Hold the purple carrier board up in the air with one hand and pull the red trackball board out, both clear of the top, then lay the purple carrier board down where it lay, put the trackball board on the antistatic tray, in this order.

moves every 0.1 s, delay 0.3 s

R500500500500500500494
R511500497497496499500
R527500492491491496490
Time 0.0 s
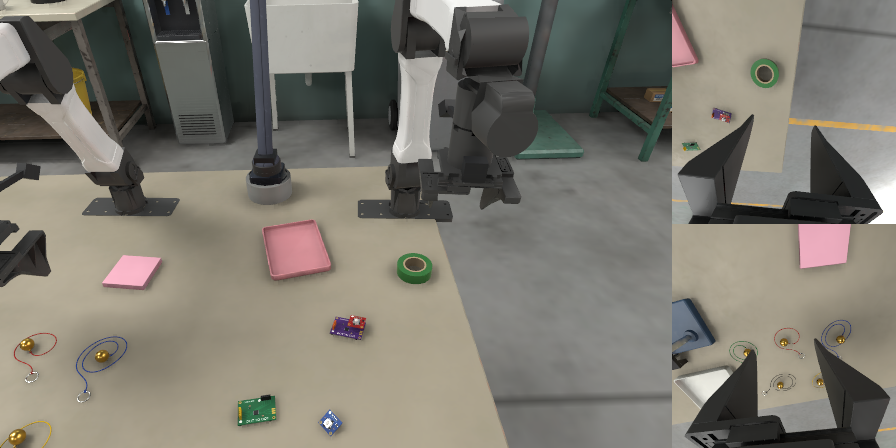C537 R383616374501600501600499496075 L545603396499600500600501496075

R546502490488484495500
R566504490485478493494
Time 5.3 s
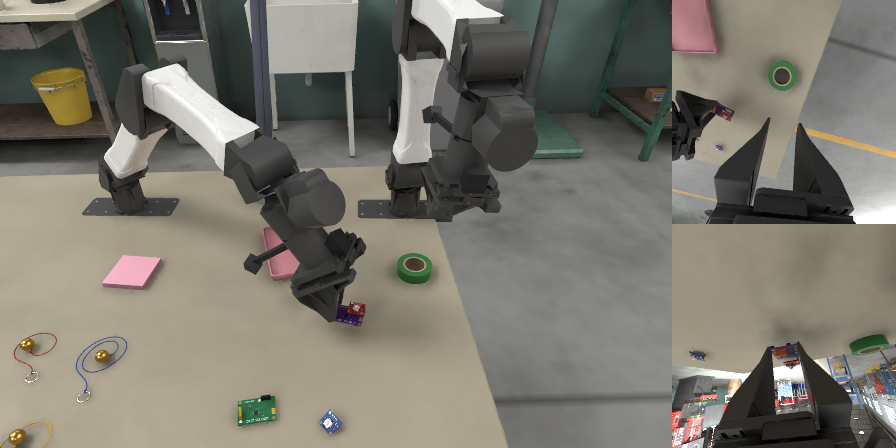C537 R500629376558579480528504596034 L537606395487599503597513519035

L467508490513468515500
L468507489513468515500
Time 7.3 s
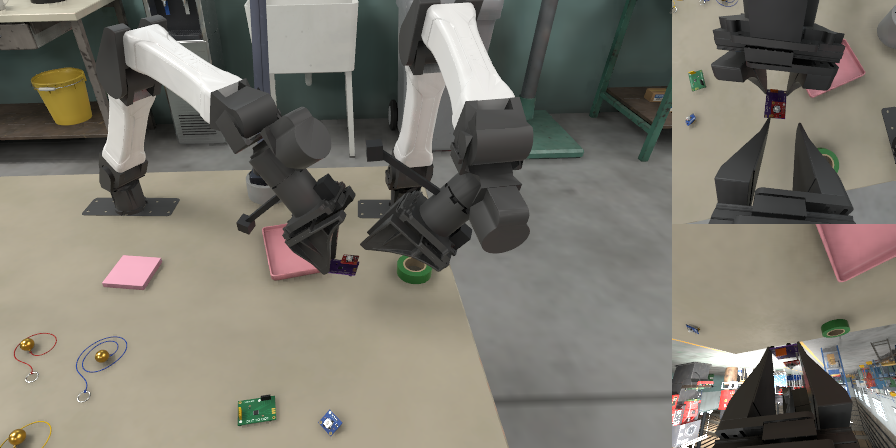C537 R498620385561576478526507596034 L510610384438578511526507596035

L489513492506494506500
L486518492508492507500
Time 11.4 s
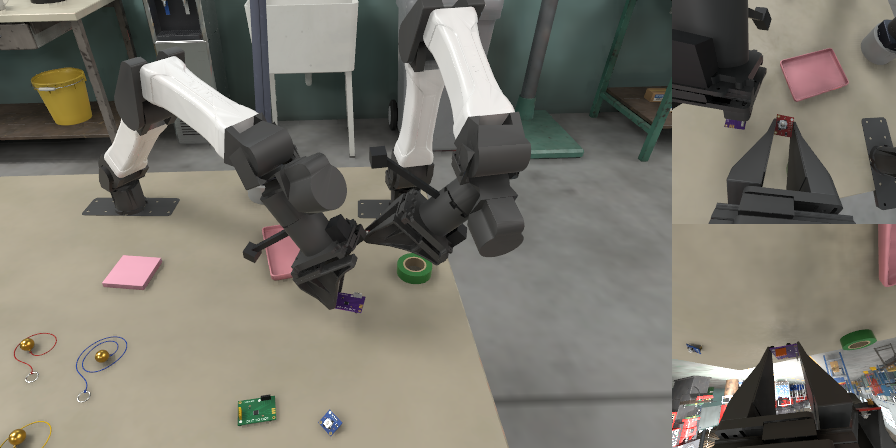C537 R500632372557580482528501596034 L511614392436575517522496598021

R499528503502498501500
hold
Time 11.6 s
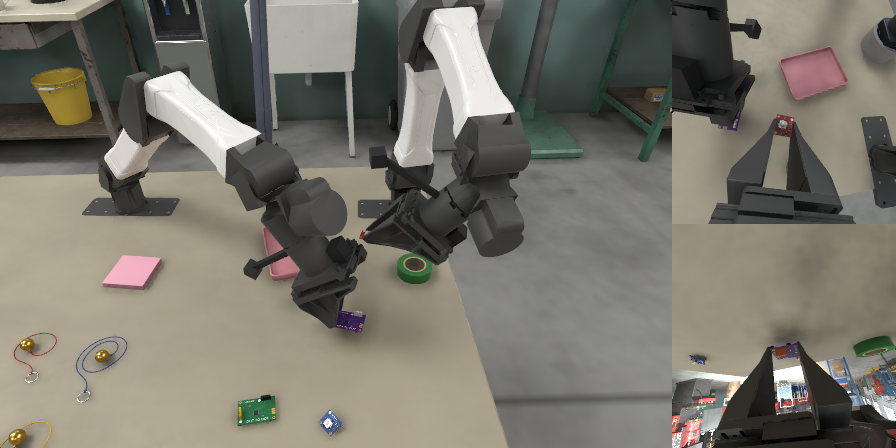C537 R500639371555582484528500596034 L511614392436575518522496597021

hold
hold
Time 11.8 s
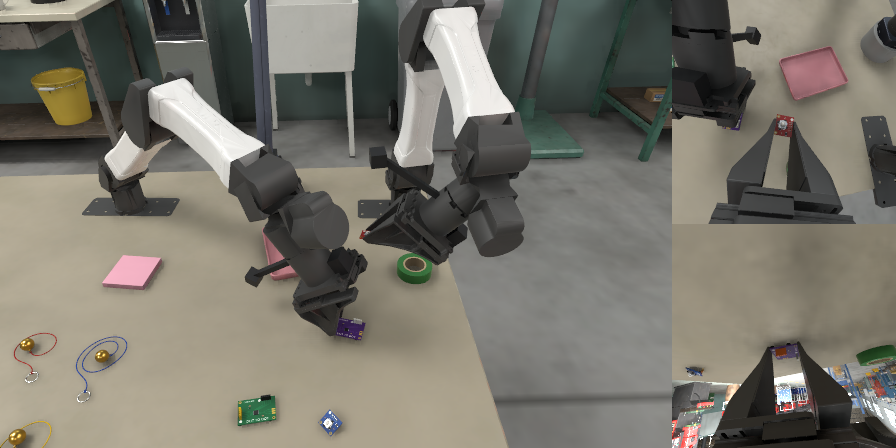C537 R500640371556581485527499596034 L511614392436575518522496597021

hold
R495523504503499503519
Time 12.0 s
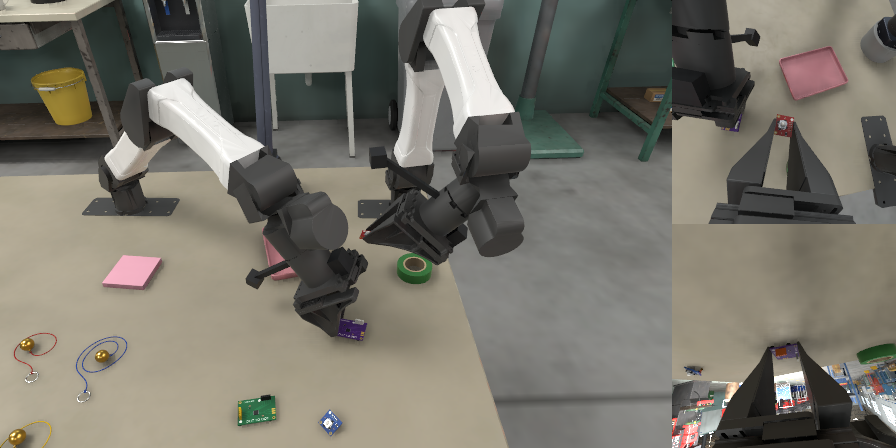C537 R501640371557581484527499596034 L511614392437575518522496597021

hold
hold
R494523507
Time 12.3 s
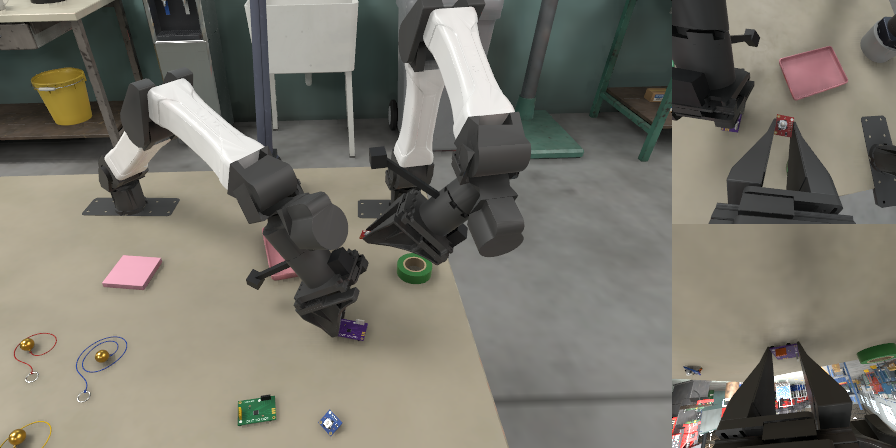C537 R501640371557581484527499596034 L511614392437575518522496597021

R495519507503499503500 L500500505
R496499505502498502500 L492507507502499495500
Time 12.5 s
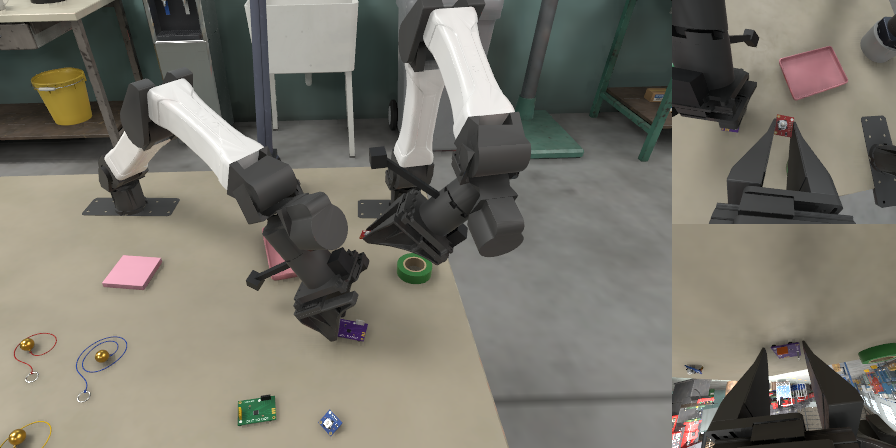C537 R501640370558580484527500596053 L511614392437575518522496597021

R496477504500498500500 L481514510503499490500
R488466505500497500500 L468521518504500486500
R478457506500496500500 L456525525504502484500
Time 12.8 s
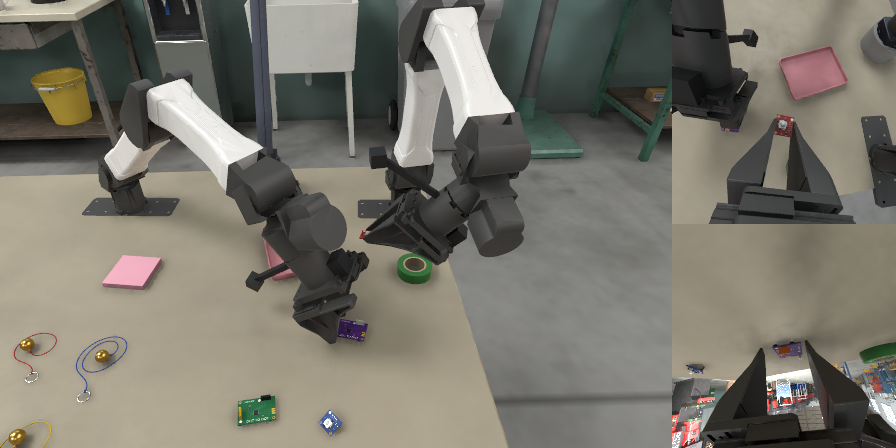C537 R501640370558580484527500596053 L511614393437575518522495597021

R465450505499495498500 L449526530504502484500
R454445501 L447528532503501484500
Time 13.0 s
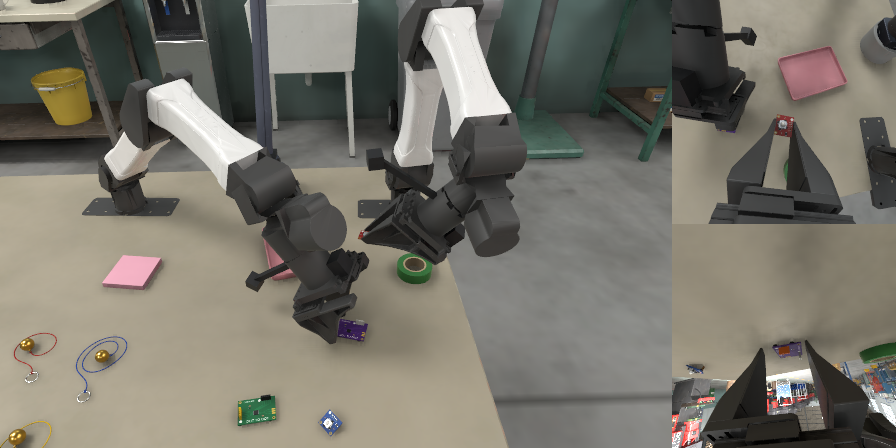C537 R501640370557580484527500596053 L508616395439577520523492597021

R438450500 L446528534502501484500
R426462501 L447527535501501485500
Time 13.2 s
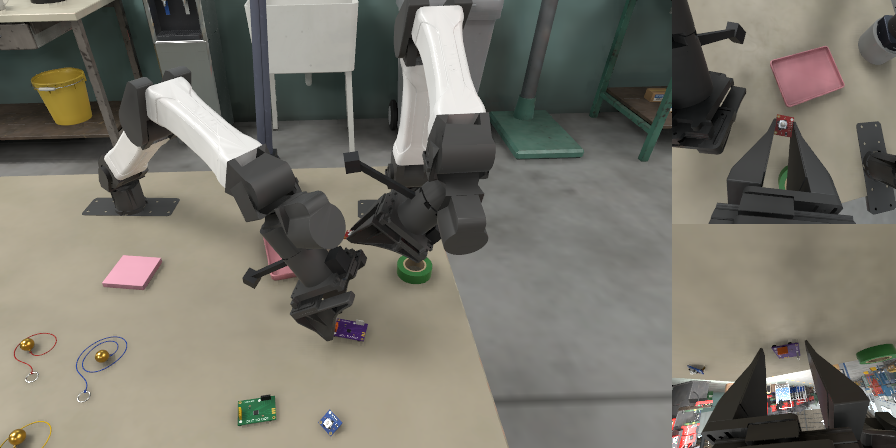C537 R498636371557581485526500597053 L501619399445580524526489596021

R418473506501498500500 L450525535500502487500
R416481512503498502500 L456522534499502489500
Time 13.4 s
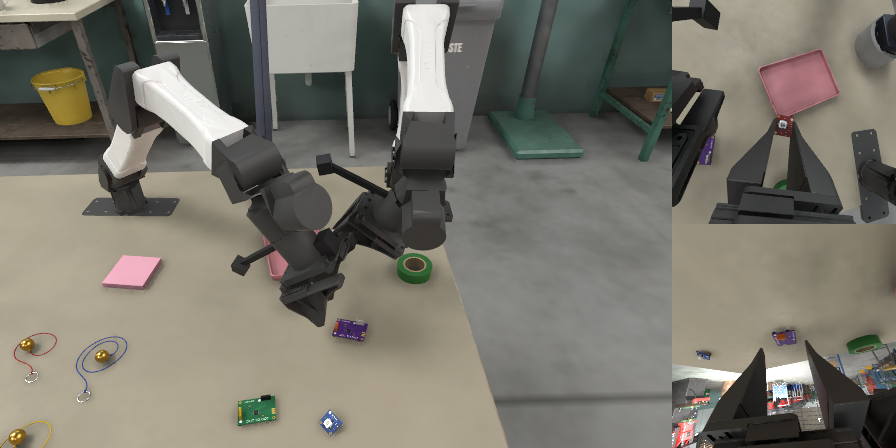C537 R492628371559580485525501597053 L494622405450582528529485595021

R423482513 L466518528499502491500
R431480512502498500500 L475514522498501494500
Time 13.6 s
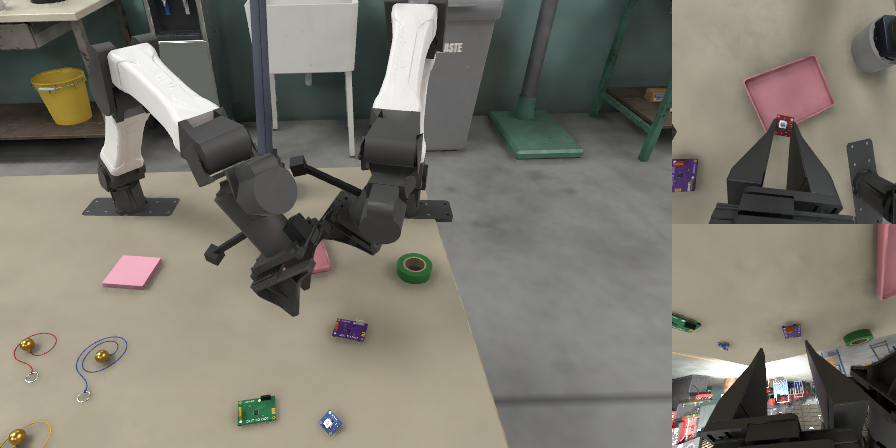C537 R481625370558580484526500597053 L486625411456585531532482593021

R445481511501498499500 L485509513498500496500
R459484509 L492506506
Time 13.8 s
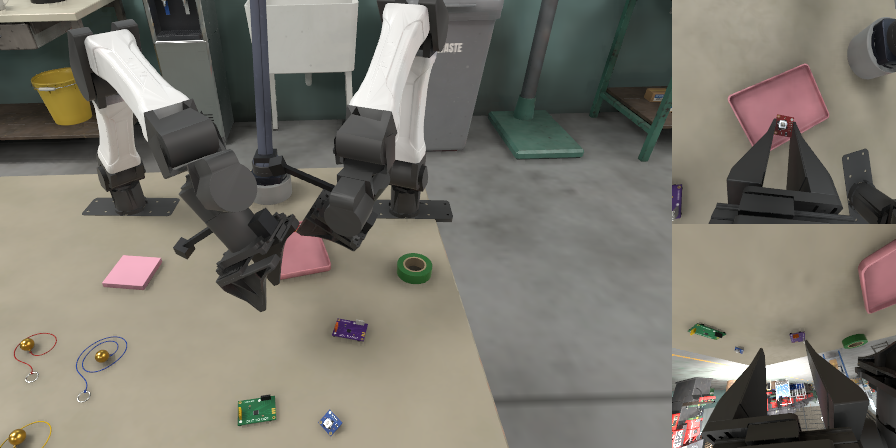C537 R470623371557581485527500596053 L481628417461586533534481592021

R474489509500498498500
hold
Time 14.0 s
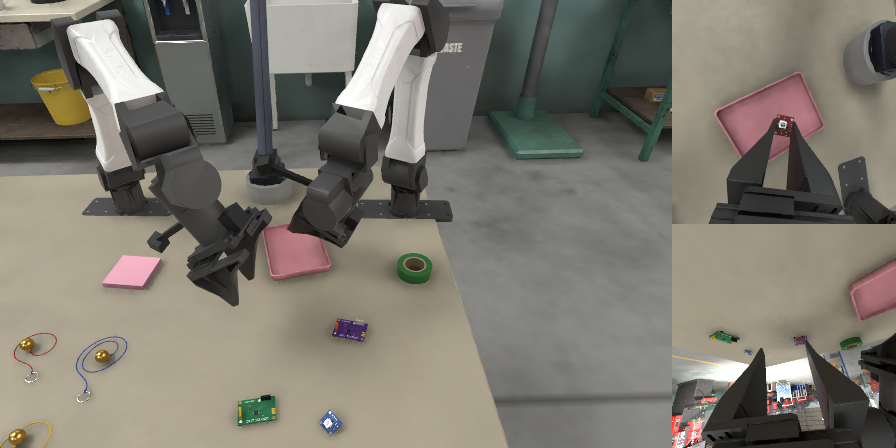C537 R461621372556581484527499596053 L478629420463587533535480592021

R492498508501498499500
hold
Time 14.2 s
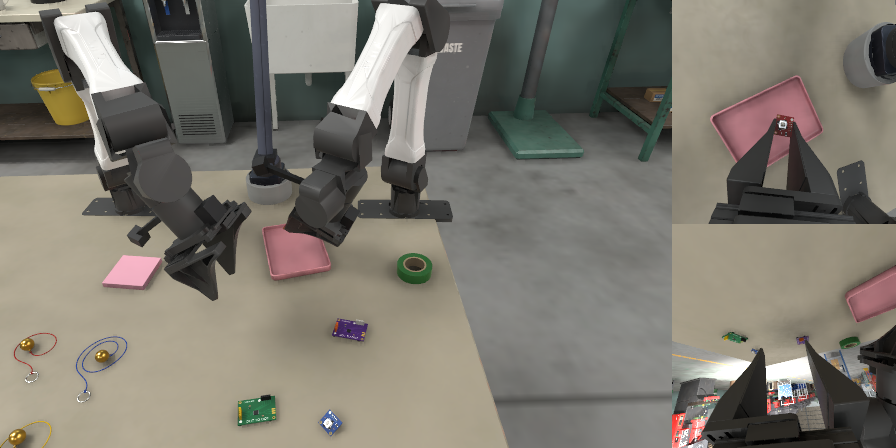C537 R457619372557581484528500596053 L477629420463587533534480592021

L501503501499500499500
R497496504 L499509501501500500500
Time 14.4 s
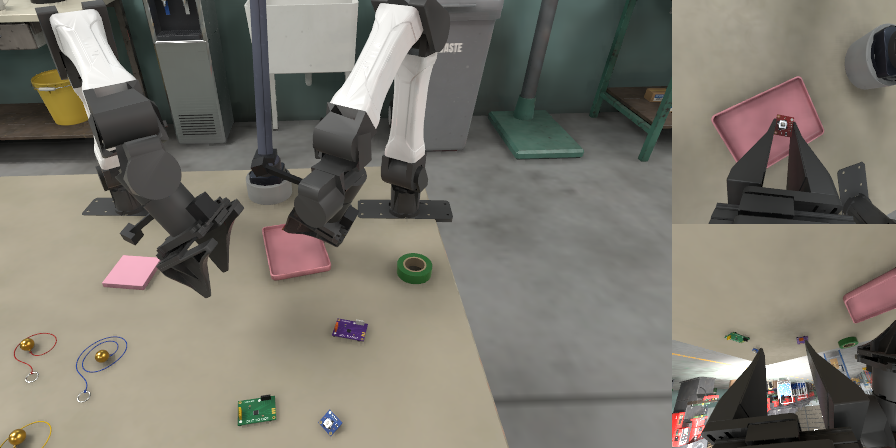C537 R455619373557581484527499596053 L477630420463587532534480592021

L497517500504501501500
L497525501505501501500
L498531501507500500500
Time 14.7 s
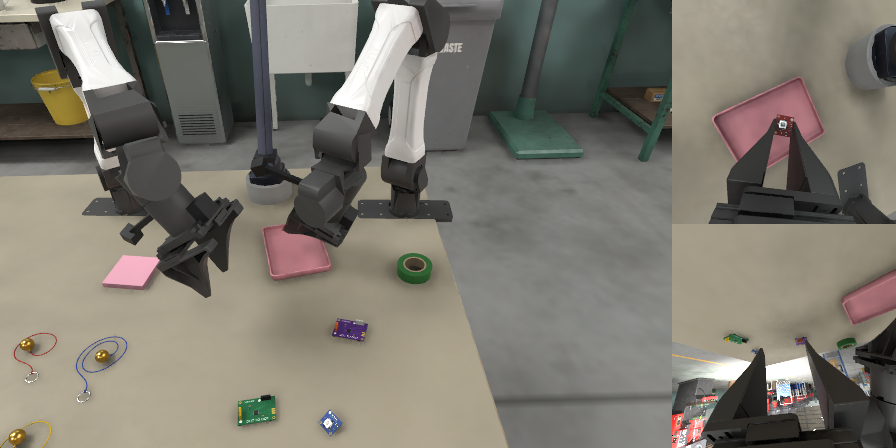C537 R455619373557581485527499596053 L477630419463587532533480592021

L500530503507500500500
L500523504
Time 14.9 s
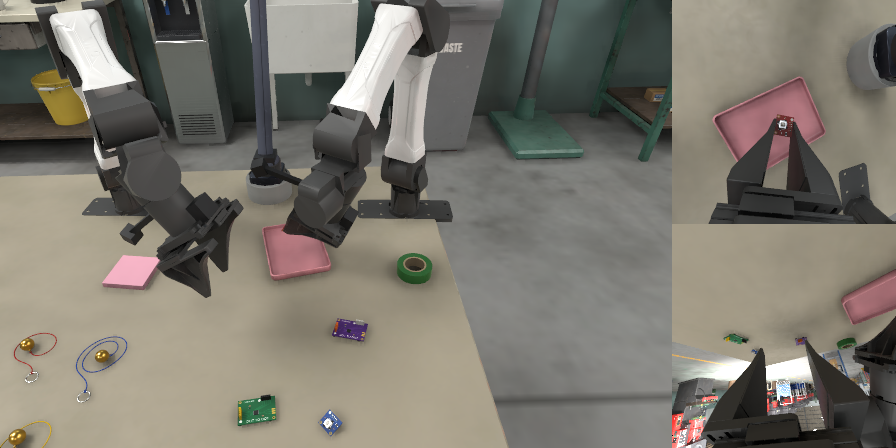C537 R455619373557581485527499596053 L476633419464587534533478592021

L500516503503500501500
L500511502
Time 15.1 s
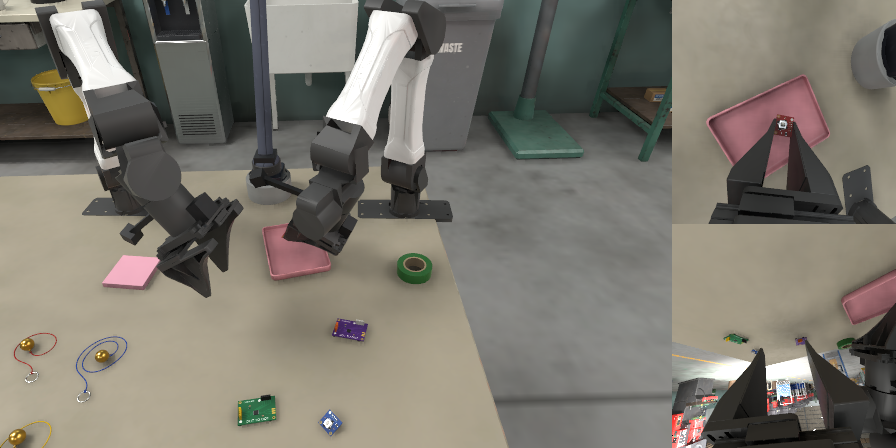C537 R455619373557581485527499596053 L477636420465586536533475591021

hold
hold
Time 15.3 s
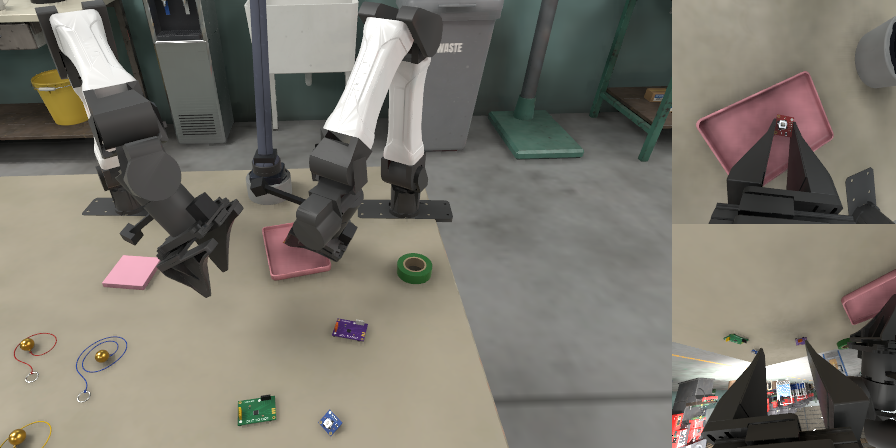C537 R455619373557581485527499596053 L477639420465586538533474591021

L500504502502500501500
hold
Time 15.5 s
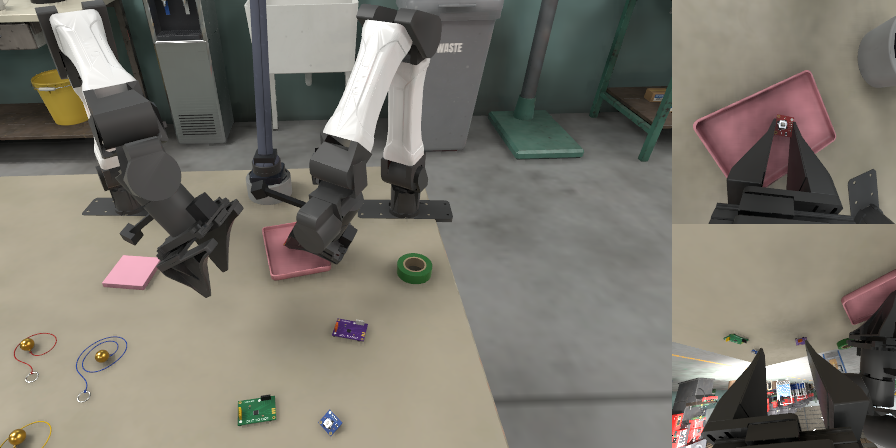C537 R455619373557581485527499596053 L477639420465586537533474591021

L501504502502500501514
hold
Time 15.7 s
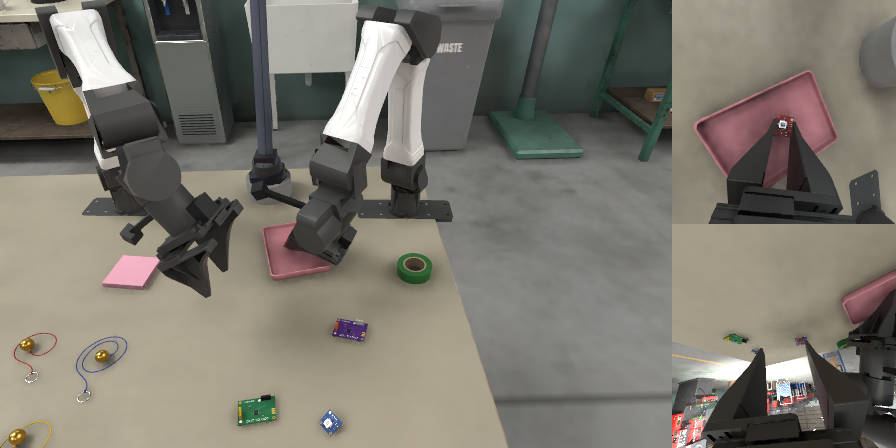C537 R455619373557581485527499596053 L477639420465586537533474591021

L500503502502500501500
hold
L501501503
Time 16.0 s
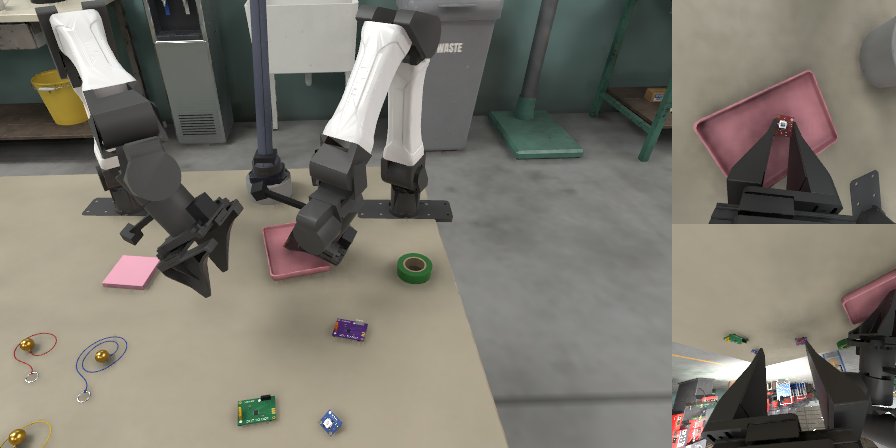C537 R455619373557581485527499596053 L477640420465586537533474591035

L503490504503501500500
L506477505
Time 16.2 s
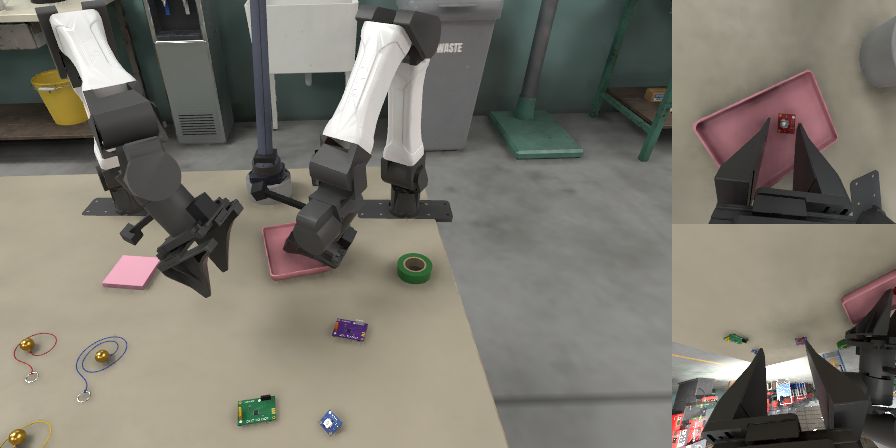C537 R455619373557581485527499596053 L477640420465586537533474591035

L510465503503502498500
L514453497501502498500
L515444486497502500500
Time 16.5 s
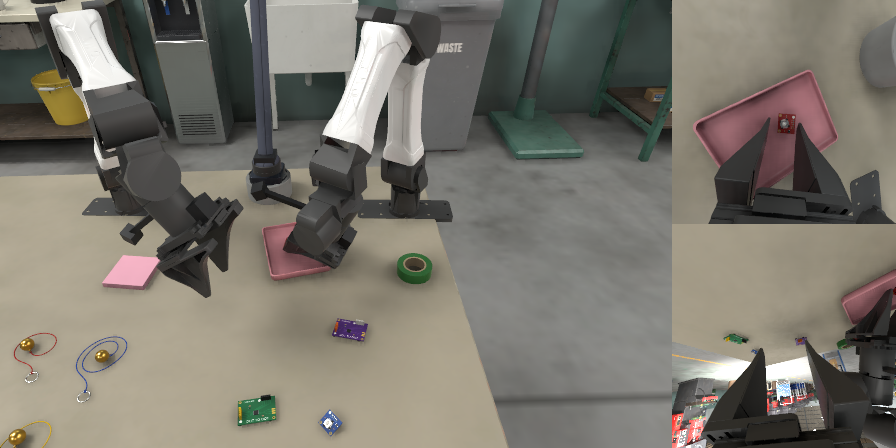C537 R455619373557581485527499596053 L477639420466586538534473590035

L516443480495501500500
L517452481496500500500
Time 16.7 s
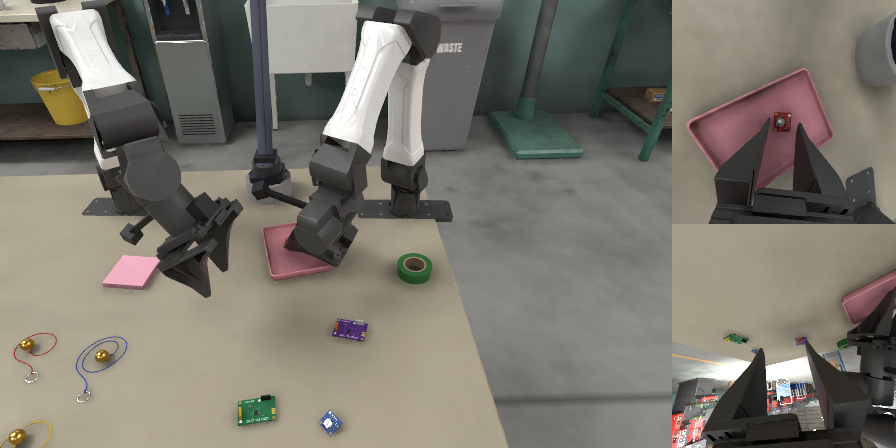C537 R455619373557581485527499596053 L478637421467585540534471590035

L515462485497500499500
L512474492
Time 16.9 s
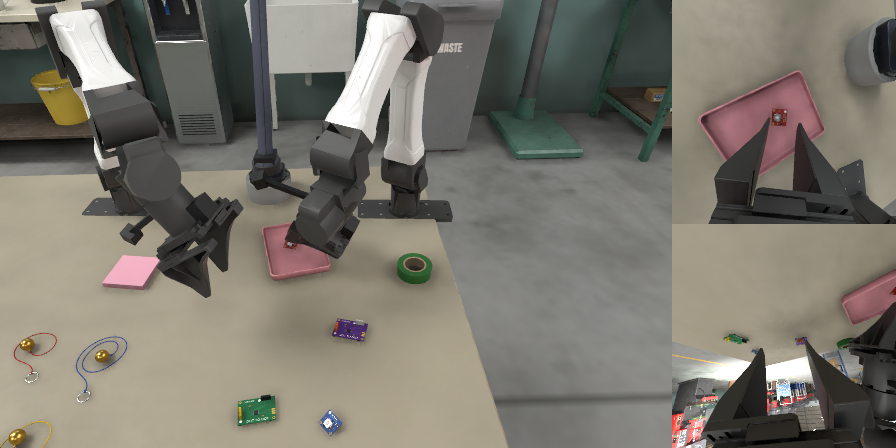C537 R455619373557581485527499596053 L479630418465586538534473590035

L509483497499501499500
hold
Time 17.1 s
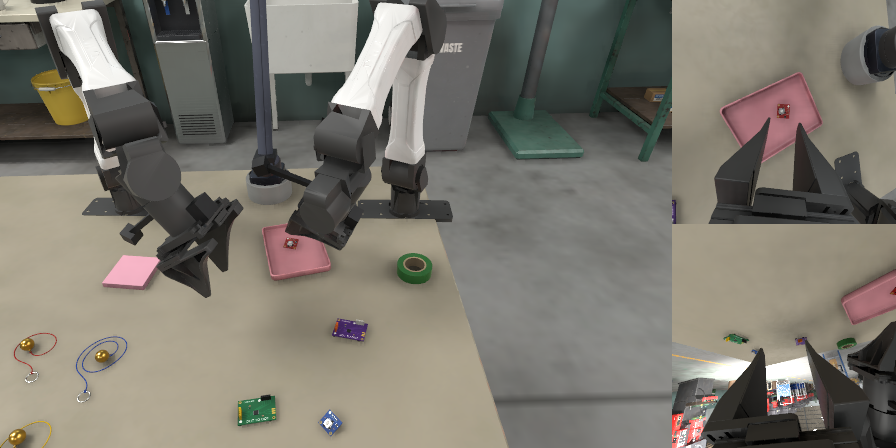C537 R455619373557581485527499596053 L480623415464586536533476591035

hold
hold
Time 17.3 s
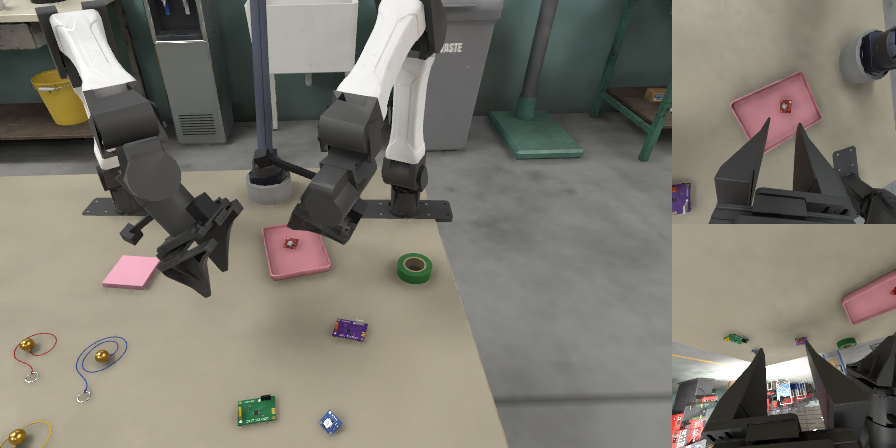C537 R455619373557581485527499596053 L481620413465587536533476591035

hold
hold
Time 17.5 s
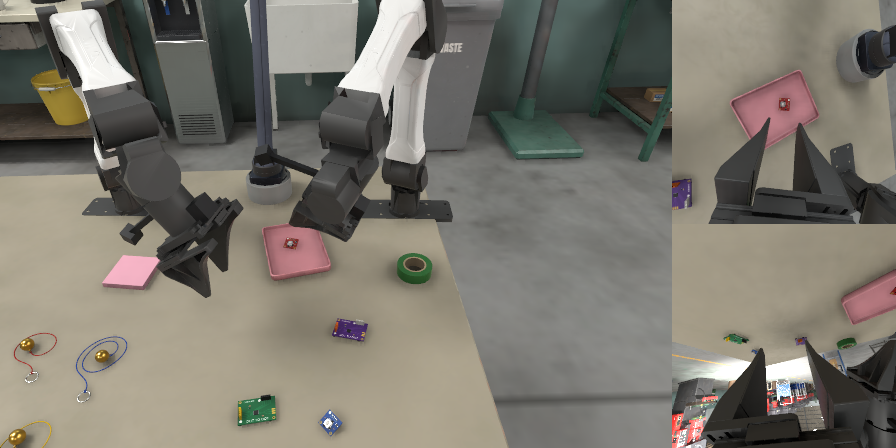C537 R455619373557581485527499596053 L482619414465586537533474591035

hold
hold
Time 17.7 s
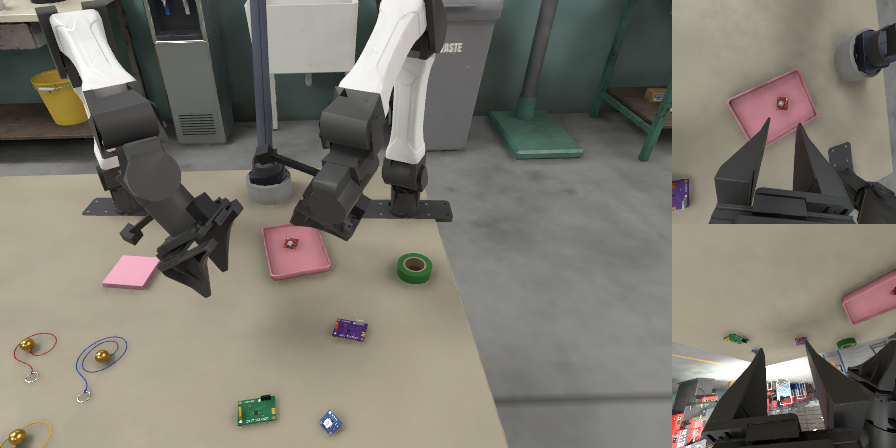C537 R455619373557581485527499596053 L482619414466586537533474591035

hold
hold
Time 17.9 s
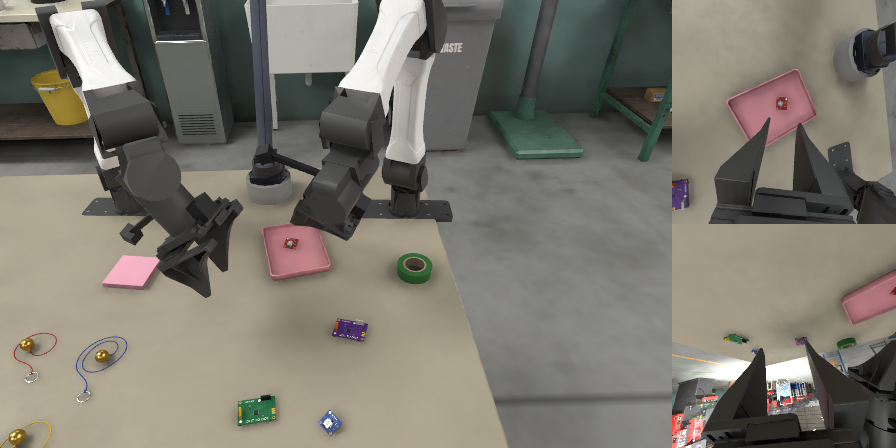C537 R455619373557581485527499596053 L482619414466586537533474591035

hold
hold
